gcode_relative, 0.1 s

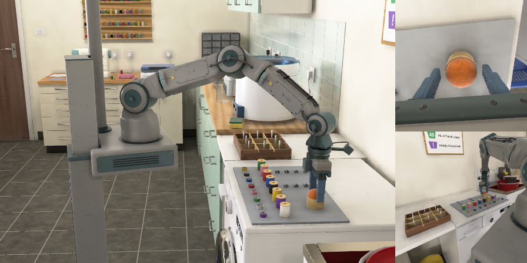R 528 -467 55, 0 0 -100, -25 -97 0, 70. Base. Camera -199 -1643 624, 27 93 -27, 96 -28 0

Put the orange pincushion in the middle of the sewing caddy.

G4 P0
